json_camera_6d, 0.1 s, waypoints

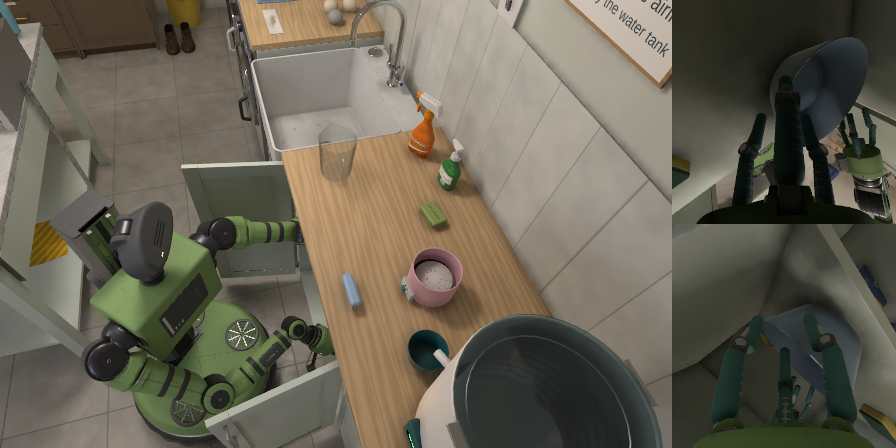R 47 421 1405, 76 47 45, -64 44 63, 53. L 163 248 1516, -3 91 41, 44 38 -82, 53. Camera 1969, 4 -58 -82
{"right": {"position": [0.047, 0.421, 1.405], "rotation": [-0.099, 0.764, -0.638, -0.640, 0.442, 0.628], "gripper": 0.053}, "left": {"position": [0.163, 0.248, 1.516], "rotation": [0.900, -0.154, 0.408, 0.436, 0.377, -0.818], "gripper": 0.053}}

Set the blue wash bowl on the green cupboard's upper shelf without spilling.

{"right": {"position": [0.021, 0.412, 1.392], "rotation": [-0.128, 0.764, -0.632, -0.634, 0.427, 0.645], "gripper": 0.053}, "left": {"position": [0.092, 0.252, 1.502], "rotation": [0.911, -0.109, 0.398, 0.409, 0.368, -0.835], "gripper": 0.054}}
